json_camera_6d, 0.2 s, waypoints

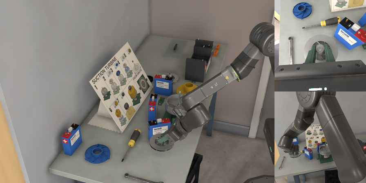R 105 197 1479, -58 46 67, 44 -52 73, 23. Camera 1129, -3 -82 -57
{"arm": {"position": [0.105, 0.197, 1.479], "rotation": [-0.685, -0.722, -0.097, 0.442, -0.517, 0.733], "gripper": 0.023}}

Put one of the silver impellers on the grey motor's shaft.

{"arm": {"position": [0.121, 0.146, 1.481], "rotation": [-0.642, -0.766, -0.026, 0.556, -0.489, 0.672], "gripper": 0.013}}
